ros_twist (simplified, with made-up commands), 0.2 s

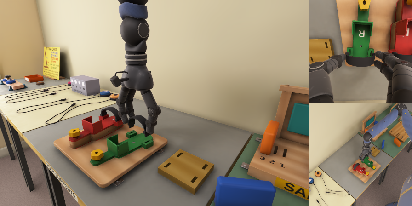R 644 -321 876, 1 0 -100, 41 91 0, 82, tips 0 -53 177, 15 51 178, -15 51 178. Camera 204 -547 1112, 88 34 -34, 36 -93 0

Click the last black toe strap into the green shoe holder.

twist: {linear: {x: 0.001, y: 0.000, z: -0.036}, angular: {x: 0.00, y: 0.00, z: 0.00}}
gripper: {position: 0.067}
thumb: {thumb_x: 0.000, thumb_y: 0.000, thumb_z: 0.000}
index: {index_x: 0.000, index_y: 0.000, index_z: 0.000}
middle: {middle_x: 0.000, middle_y: 0.000, middle_z: 0.000}
